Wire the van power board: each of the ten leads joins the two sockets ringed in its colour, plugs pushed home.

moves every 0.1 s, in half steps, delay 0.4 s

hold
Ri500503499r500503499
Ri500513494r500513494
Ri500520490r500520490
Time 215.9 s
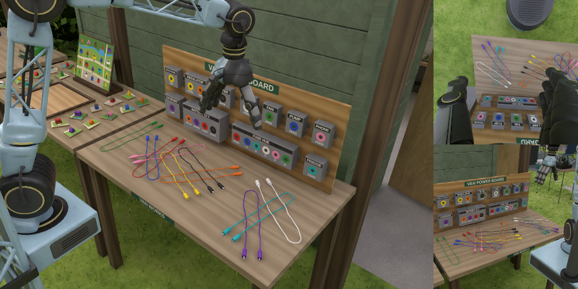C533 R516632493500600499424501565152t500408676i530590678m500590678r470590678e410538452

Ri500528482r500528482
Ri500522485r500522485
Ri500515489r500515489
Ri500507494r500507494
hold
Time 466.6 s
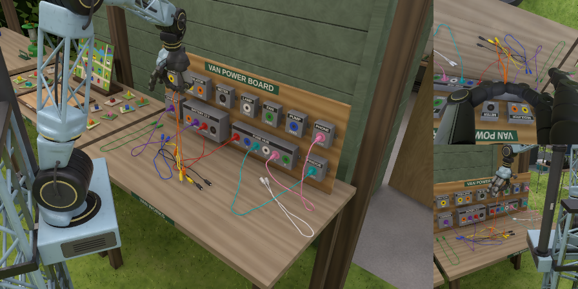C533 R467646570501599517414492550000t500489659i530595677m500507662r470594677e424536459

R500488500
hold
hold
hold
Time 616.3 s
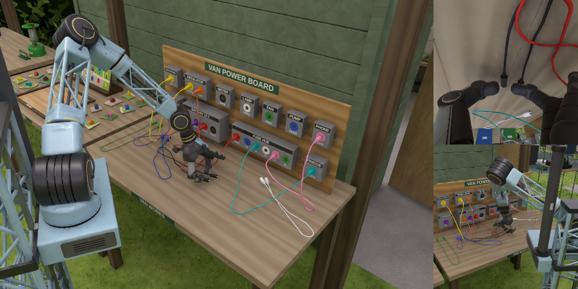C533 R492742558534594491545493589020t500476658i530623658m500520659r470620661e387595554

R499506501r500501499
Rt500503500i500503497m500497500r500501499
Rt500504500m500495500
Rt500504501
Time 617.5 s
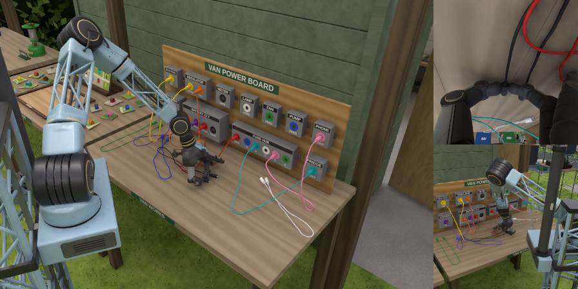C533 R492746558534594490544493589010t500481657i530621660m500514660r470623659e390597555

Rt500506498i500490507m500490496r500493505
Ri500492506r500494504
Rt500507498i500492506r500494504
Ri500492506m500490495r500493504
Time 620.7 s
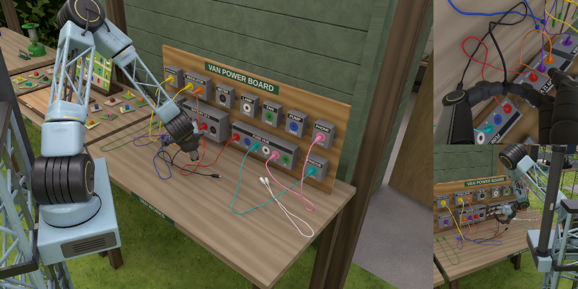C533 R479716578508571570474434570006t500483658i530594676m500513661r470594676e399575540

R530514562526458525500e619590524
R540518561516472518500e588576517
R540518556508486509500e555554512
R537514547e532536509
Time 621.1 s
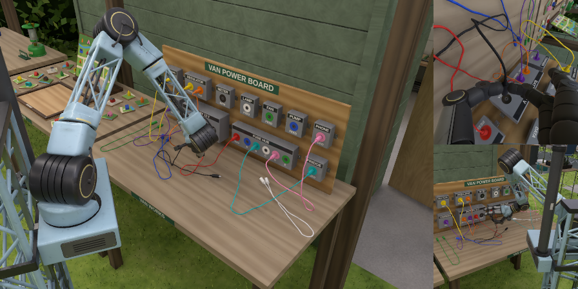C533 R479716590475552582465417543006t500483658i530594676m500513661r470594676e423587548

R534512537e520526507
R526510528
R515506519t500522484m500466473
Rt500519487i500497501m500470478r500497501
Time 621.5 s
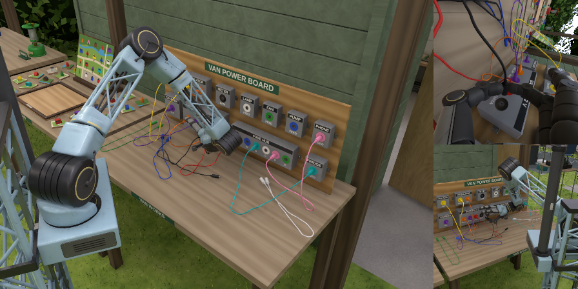C533 R487719602456541580468410528006t500483658i530594676m500513661r470594676e441603552

Rt500516490i500493503m500474483r500493503
R500500500t500513492i500493503m500479487r500493503
Rt500511493i500497501m500482489r500497501
R503500500i500502499r500502499
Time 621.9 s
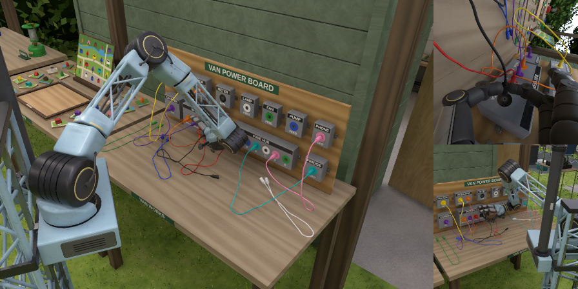C533 R492721608456540580468409528006t500483658i530594676m500513661r470594676e444607553

R506500503500502500500i500504498r500504498
R508498506500504500500
R507498507500504500500i500504499r500504499
R507498507500504500500
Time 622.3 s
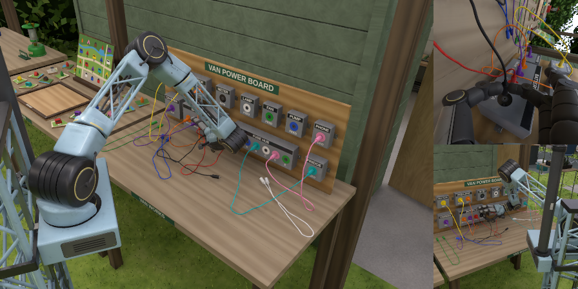C533 R492721608456540580468409528006t500483658i530588679m500513661r470588679e444607553

R507500507500504500500
R505500509
R505500509
R504502510
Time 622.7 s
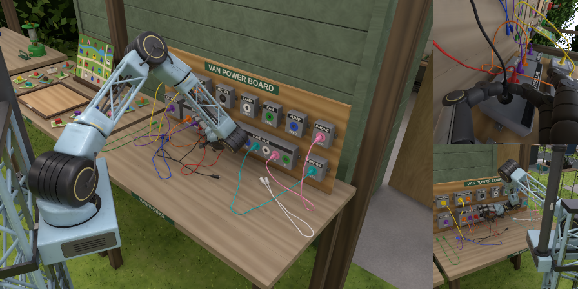C533 R493721609458540581469409529006t500483658i530593677m500513661r470593677e444607553

R504502510
R507500510
R508500509
R511500509t500513492i500500499m500479487r500500499
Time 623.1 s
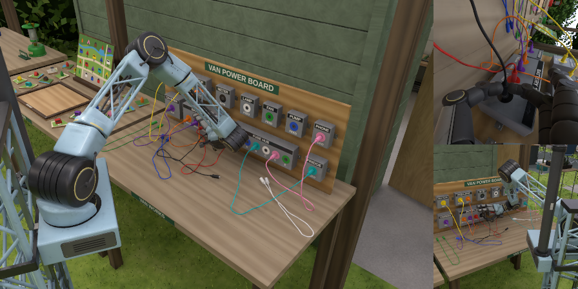C533 R494721611459541582469409530006t500483658i530594677m500513661r470594677e444607553

R512500510t500515490m500475483
R514500512t500517488m500472480
R515500513t500519487m500469477
R515500513t500521485m500466473
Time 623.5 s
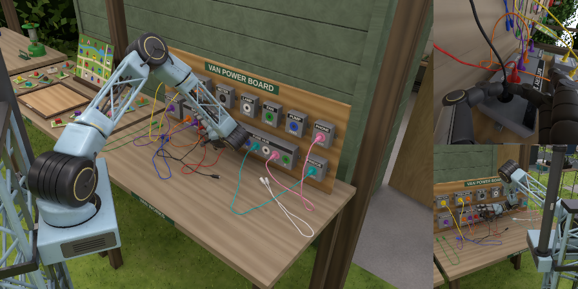C533 R495721613459540582469409529006t500483658i530594677m500513661r470594677e445608553

R512500510t500522485m500464471
R514500512
R514500512
R516500515
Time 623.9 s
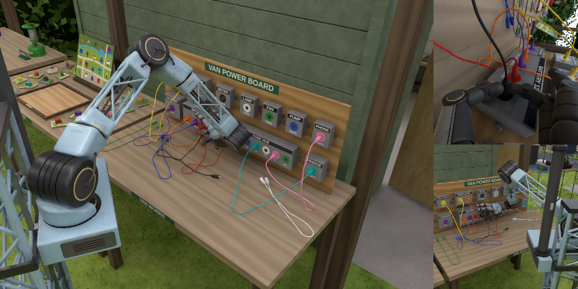C533 R497721615459541582469410529006t500483657i530594676m500513661r470594676e446609553

R518500519
R500502500
R497502497
hold
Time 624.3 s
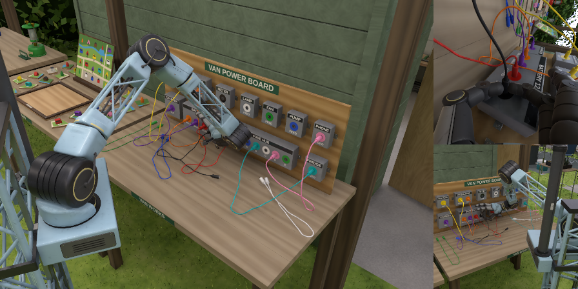C533 R497721616459541582469410530006t500484657i530594676m500514661r470594676e446609553

hold
hold
hold
hold
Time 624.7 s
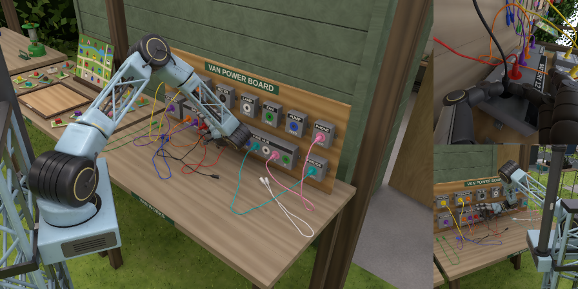C533 R498721616460540582469410529006t500484658i530594676m500514662r470594676e446609553

R497500497
hold
hold
R500500500
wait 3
R500500500
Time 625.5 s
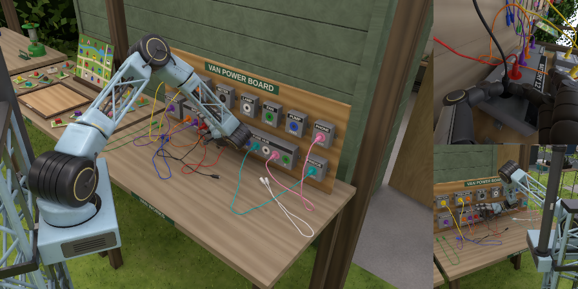C533 R498721616459541582469410530006t500484658i530594676m500514661r470594676e446609553

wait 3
Rt500515490m500472481
R499500499t500505498m500491496
Rt500499500m500500501
R497502497m500501500
R497502500t500499500m500501500
Rt500498500m500501500
Rt500496500i500502499m500503499r500502499
Rt500493500i500513494m500506499r500513494
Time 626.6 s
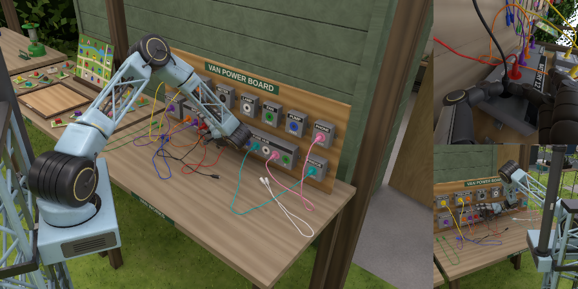C533 R498721616459541582469410530007t500483658i530594676m500514662r470594676e446609553

Rt500495500i500520489m500506498r500520489
Rt500498500m500503499
Rt500501500i500516489m500500499r500516489
Ri500512491m500498500r500512491
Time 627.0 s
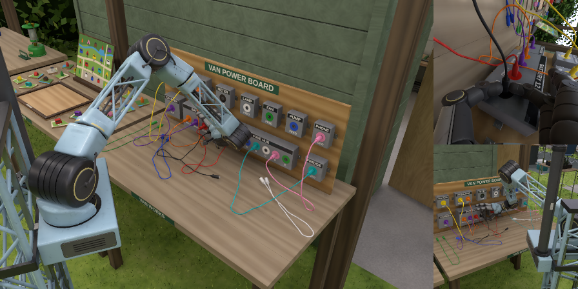C533 R498721616459541582469410530011t500481658i530594676m500516662r470594676e446609553

R497500497i500510492r500510492
R485502487
R475502479501500501500
R473502476
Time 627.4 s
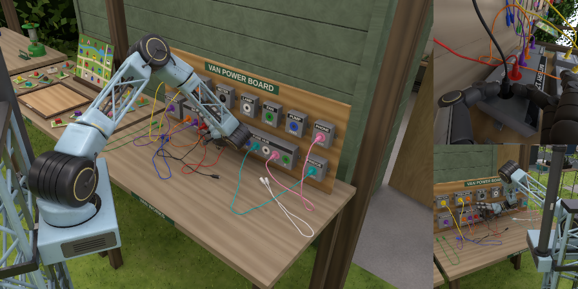C533 R498722616459541582469410530020t500477658i530614665m500521660r470614665e446609553

R478502479
hold
R496500496500500500500
hold
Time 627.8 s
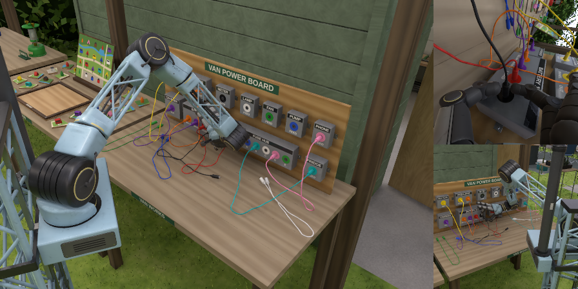C533 R495722614459540582470409529017t500478658i530624658m500519660r470624658e445608553

Rt500503500m500496500
Rt500504500m500495500
Rt500504500m500495500
Rt500504500m500495500
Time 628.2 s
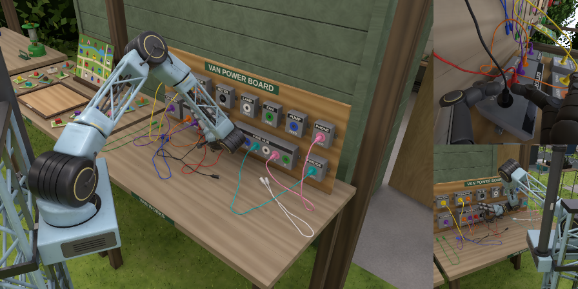C533 R492722611460540582470409529017t500478658i530624657m500519660r470624657e444606552

Rt500504500m500495500
Rm500495500
Rt500504500m500499500
Rt500504500
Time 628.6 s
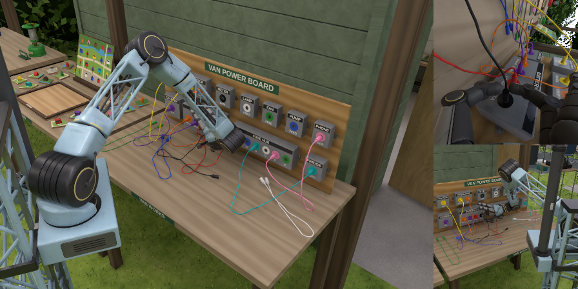C533 R492722611460540582470409529010t500481658i530624657m500515660r470624657e444606552

R500500500t500504500m500501499
Rt500499500m500499499
Rt500506496i500497503m500487493r500497503
Rt500510493i500493506m500481489r500493506
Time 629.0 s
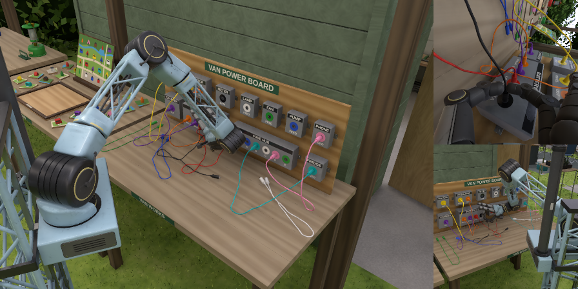C533 R492722611460540582470409529003t500485658i530624657m500511661r470624657e444606552

hold
Ri500492506r500492506
Rt500509495i500492506r500492506
Rt500507496i500492506m500488493r500492506
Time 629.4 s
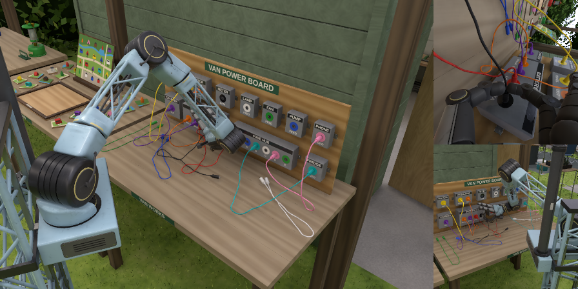C533 R492722611460540582470409529001t500487658i530624658m500511660r470624658e444606552

Rt500505498i500492505m500491496r500492505
R501500501t500503499m500495498
R504500504t500502499i500499501r500499500
R507500507t500503498i500503498m500494497r500503498
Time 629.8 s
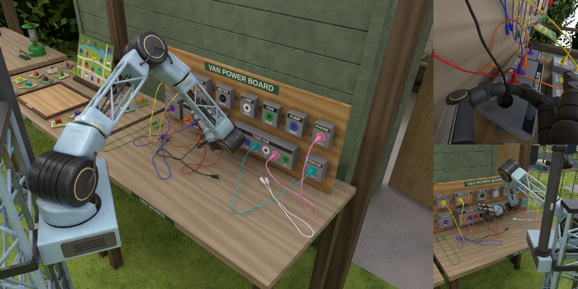C533 R492722611460540582470409529000t500488657i530615665m500509659r470615665e444606552

R509500510t500504498i500504498m500493496r500504498
R512500513i500503498m500492496r500504498
R513500515t500505498i500503498m500491496
R512500516t500506497r500501499
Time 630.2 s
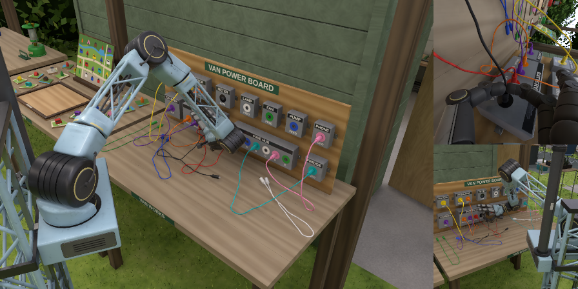C533 R492722611460540582470409529000t500487658i530607670m500510660r470607670e445606552

R515500519m500490495r500501499
R501502501500500500500i500501499m500489495
R501500501t500507497m500488494
hold
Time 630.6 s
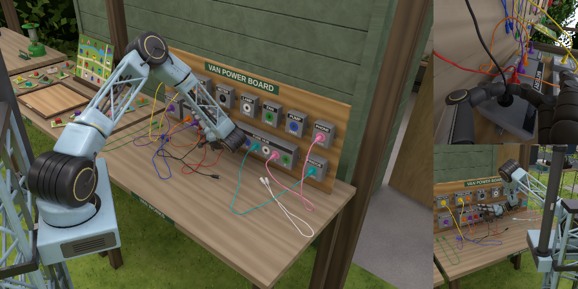C533 R493722612459540582470409529000t500487657i530612667m500510659r470612667e445607552

hold
Rt500506497i500499500m500489495r500499500
Rt500505498m500491496r500500499
R503500503
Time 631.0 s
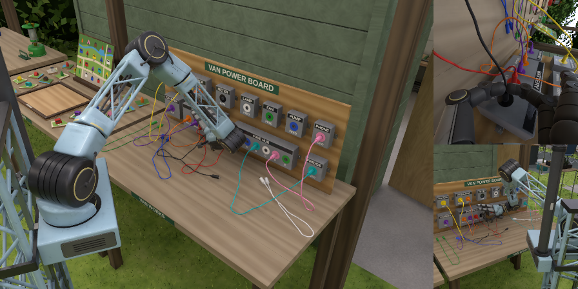C533 R493722612460540582470409529000t500487657i530613666m500510659r470613666e445606552

R501500501i500502499r500502499
R500500500
Rt500504498m500493497
Rt500503499i500502499m500495498r500501499
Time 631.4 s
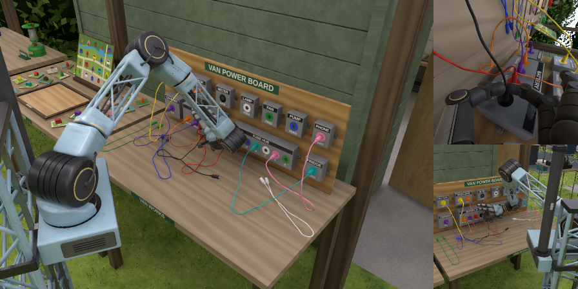C533 R493722612459540582470409529000t500487657i530612666m500510660r470612666e445607552

Rr500502499
Ri500502498m500494497r500503498
hold
Rt500501499i500503498m500497498r500503498
Rt500496499i500507495m500504499r500506496
Rt500493500i500508494m500508500r500507494
Rt500493500m500508500
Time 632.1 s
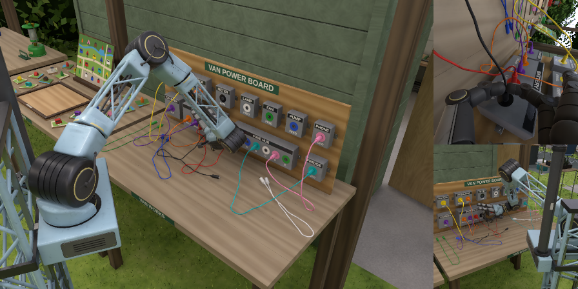C533 R493722611459540582470409529000t500487658i530616664m500510660r470616664e445606552

Rm500506501r500503497
R500500500r500504496
Rm500501500
hold
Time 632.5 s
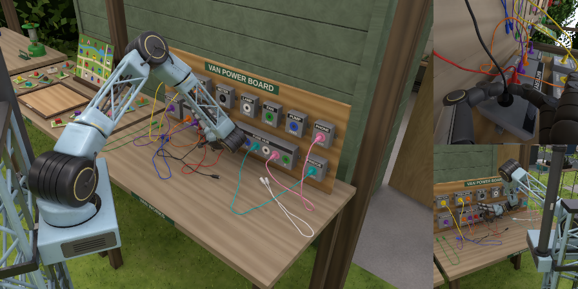C533 R493722612459540582470409529008t500483657i530623659m500515660r470622660e445606552

Rr500503497
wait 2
R497500497
R485500481r500503497
R469498460
R456488434
R453480416499502499500t500498500m500502500r500503497e477458486
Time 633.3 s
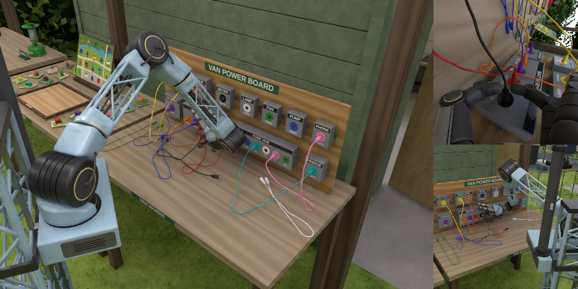C533 R493722612459540582470409529016t500479657i530624657m500519660r470621661e445607552

R462470408492512491500t500495500m500505500e456438481
R472468412482524486500r500503497e430420474
R485474433474534483500r500506495e409416472
R492488453470540482500e392424474
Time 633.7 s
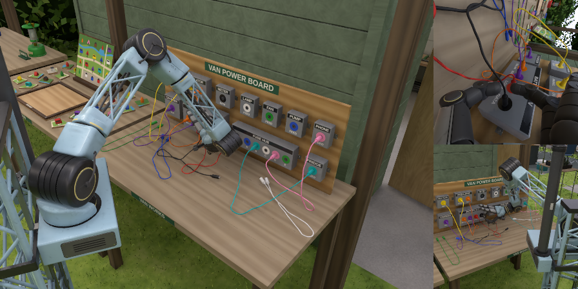C533 R487721604460540582470409529016t500479657i530624657m500519660r470620662e443603551

R496496466467542484500r500507493e385432472
R496500466464542487500r500503497e381440468
R499500466462544488500r500502498e383446463
R497502467462544491500r500504496
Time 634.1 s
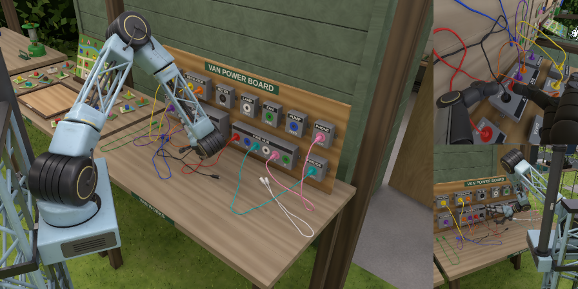C533 R481716586477551583468416543025t500475658i530624657m500523660r470619662e430587546

R497506467461544493500
R499508469463542495500r500504496
R500506476470534497500r500504496
R502504482476528500500e486476472
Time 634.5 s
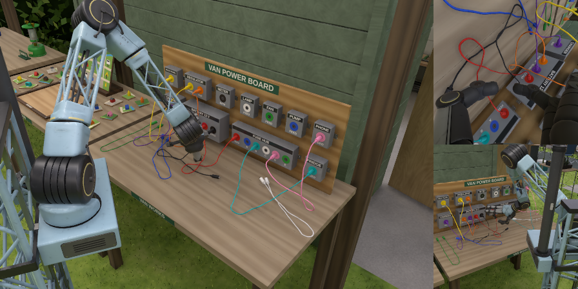C533 R481716579506571570478432570026t500474657i530624657m500524660r470622660e407575540

R502506485477524502500
R499508484477524502500
R502506485480522502500e534472469
R502502487486516502500e524484481
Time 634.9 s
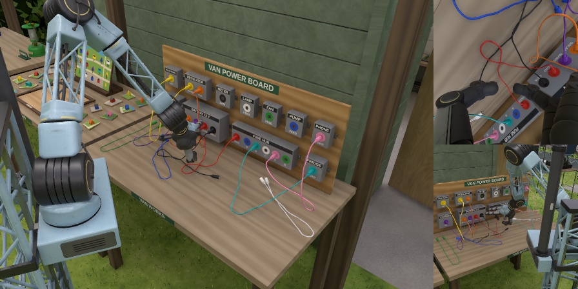C533 R481718572525585546499452588026t500474657i530624657m500524660r470622659e394567532

R502502493489512502500e509496495
R500504494490512504500
R502504493490514504500
R499504490490514504500
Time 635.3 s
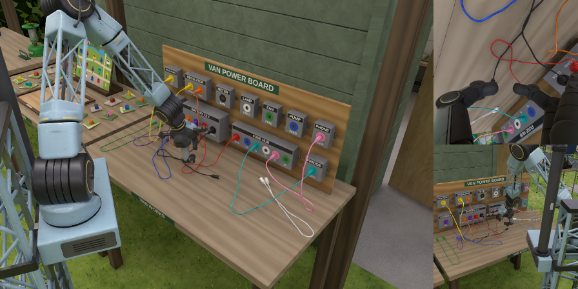C533 R482719568530591528516466593026t500474657i530624657m500524660r470622659e398562526

R499504490490512504500
R502504490491512502500e456536532
R502504490491512502500e465534530
R502508485490514504500e470536530
